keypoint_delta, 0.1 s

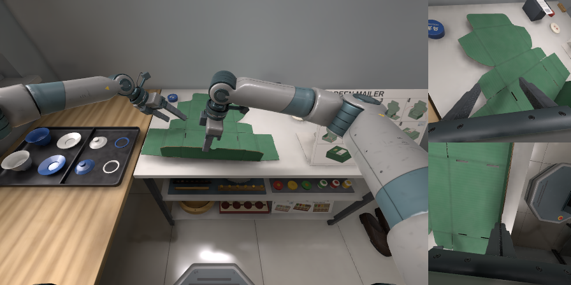R -29 519 427, -21 98 1, 1 1 -100, 2. L -176 539 613, 55 80 26, 81 -43 -40, 100. Base. Head 0 49. Camera 624, 0 76 66, 100 0 0

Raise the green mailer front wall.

R502501500497499494497498503 L544508499500500501499500501 B500500500 E501500
